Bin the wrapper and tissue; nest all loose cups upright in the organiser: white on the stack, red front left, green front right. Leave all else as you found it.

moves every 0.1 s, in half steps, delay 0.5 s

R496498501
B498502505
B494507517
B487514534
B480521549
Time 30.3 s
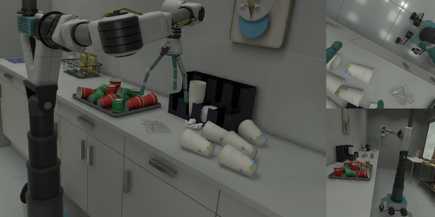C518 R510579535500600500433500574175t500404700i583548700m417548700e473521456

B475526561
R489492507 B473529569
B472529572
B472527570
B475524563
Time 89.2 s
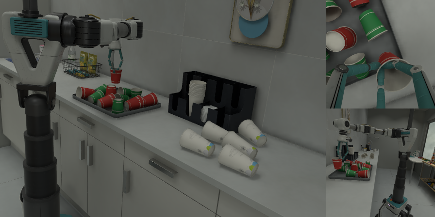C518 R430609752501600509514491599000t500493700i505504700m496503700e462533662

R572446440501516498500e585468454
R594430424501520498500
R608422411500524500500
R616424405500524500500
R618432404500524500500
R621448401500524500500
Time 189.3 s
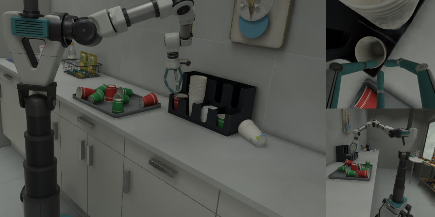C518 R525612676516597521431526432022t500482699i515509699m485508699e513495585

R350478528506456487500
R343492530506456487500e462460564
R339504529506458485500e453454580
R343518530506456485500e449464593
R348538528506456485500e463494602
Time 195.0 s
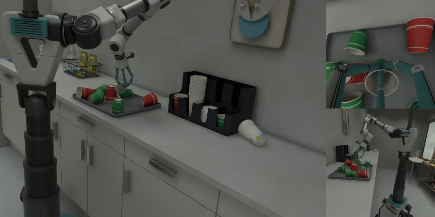C518 R454616703514587548525544414000t500495698i506503698m493504698e493492628

R506492487501508504500
R517484472502518509500
R539470447501536517500
R554460422503550524500
R567452407504562530500
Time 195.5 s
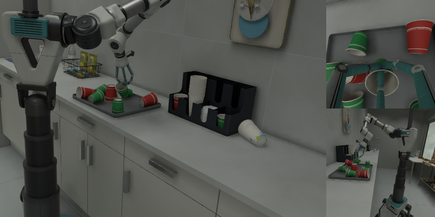C518 R454615704514587548525544414000t500495698i506503698m493504698e493490626

R571450400503568532500
R568452405504566530500i496498499m503498499e586574338
R558460417502558528500m504498499e567580353
R548468429501550523500t500503499m504497499e543556377
R542472435501544519500e515504400
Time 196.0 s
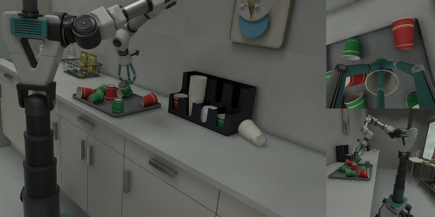C518 R461610695515587546503546411000t500495698i506503698m493504698e500491617

R551472434501548519500m503498499e484438412
R573472422501562523500t500502500i497499499m502499499e464400397
R600472409504576530500e449390378
R624478399504588535500
R639486397506594535500t500503499i497498499m503498499e453444369
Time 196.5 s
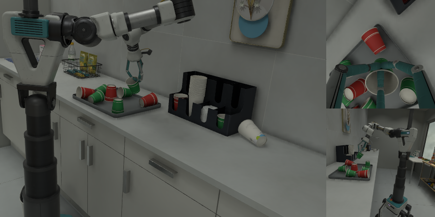C518 R475602677515589542457544421000t500495698i506503699m493504698e516504586

R647494398504596535500e460472382
R649498400505596533500e466488398
R649500400505596531500e469494416
R649498405506598529500e476498432
R650498411507598527500e485506452
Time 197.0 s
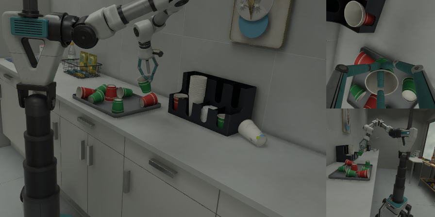C518 R492597660516592537419533452000t500495699i506503699m493504698e509487564

R653498422507596525500
R657498434505596525500
R661498442506596523500
R664498447506596521500
R661498450507594519500e533536529
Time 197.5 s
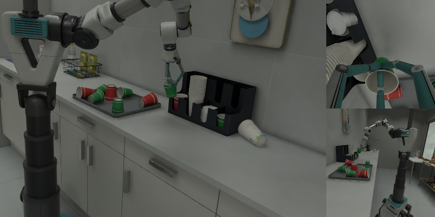C518 R524597640517594529402512518000t500495699i506503699m493504698e502483543

R649496455506588516500e536540534
R628496461506576514500
R596498470503558509500
R563498479503540505500
R531496488502522501500
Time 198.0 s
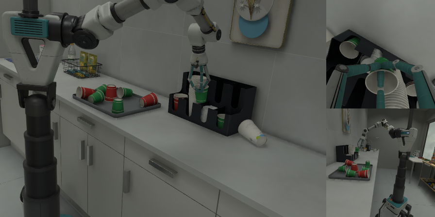C518 R557597626518596522435494576000t500495699i506503699m493504698e502485540

hold
hold
R498496499
hold
hold
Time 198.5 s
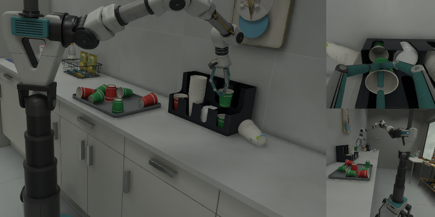C518 R580598619517597517476487596000t500495699i506503699m493504698e507491546

R498500501498500501500
R498504501497500503500
R498514501494500505500
R499528502494500507500
R498544501494500507500
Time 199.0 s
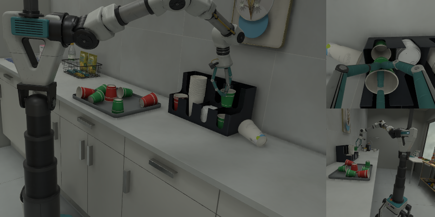C518 R581597618519597517478487597000t500495699i506503699m493504698e507491547

R498556499494500505500
R498568499
R498574499
R496576501
R496572499500500500500
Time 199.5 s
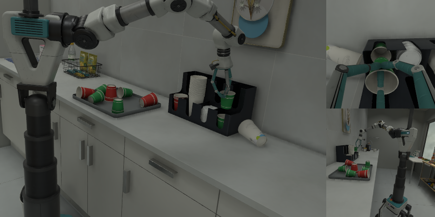C518 R581600618516598514479489597000t500495699i506503699m493504698e509492549

R496562501
R496550499
R496536499
R496524499
R496512499t500501500i499499500m501499500
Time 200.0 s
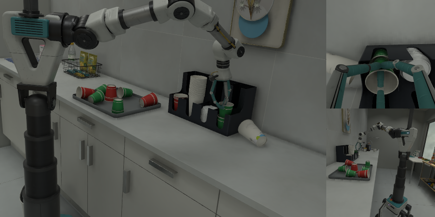C518 R581615618514598512479491597000t500495699i506503699m493504698e513499553

Rt500499500i501500500m499500500
Ri501501500m499501500
Rt500498500i502501500m498501500
Ri501501500
Rm500500499
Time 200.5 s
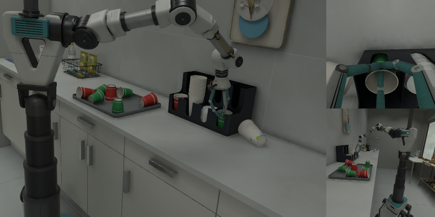C518 R580625618514598512479491597000t500495699i506503699m493504698e515504555

R496498499t500498500i502501500m499500500
R495498496t500499500i501500500m501499500
Rt500495500i503502500m498501501
Rt500495500i504502500m498502500
Rm497502500
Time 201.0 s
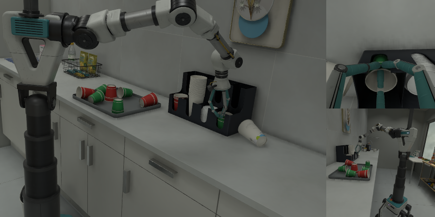C518 R580625618514598512479491597005t500493699i508504699m491505699e515504555

Rt500498500m498502500
Ri501501501
hold
Rm499500501
hold
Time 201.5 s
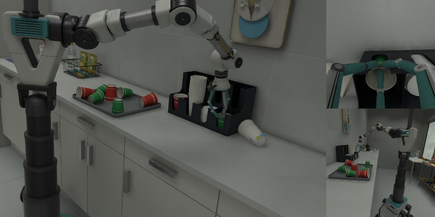C518 R580625618514598512479491597013t500487699i511506699m489506699e515504555

hold
R496490499
R496482499
R492468500500498500500
R484458504500492500500t500497501i502501500m498501500e497498489
R461452511499482502500t500491501i507504500m493504500
R437450521501470502500t500486500i512507500m488507500
R404454530501454504500t500484500i514508500m486508500
R375460540501438504500t500483500i515509500m485509500
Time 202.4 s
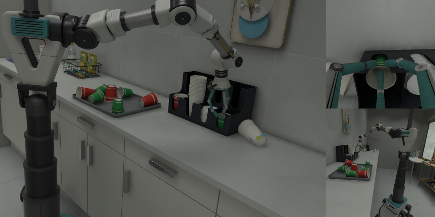C518 R580624618514598512479491597017t500486699i513507700m487507700e515503555

R357466547503428505500t500483500i515509500m485509500
R345472550505424506500t500485500i514508500m486508500e492500472
R345474552507422506500e496510472
R344476554509422505500e501518477
R351478560510424503500e506522487
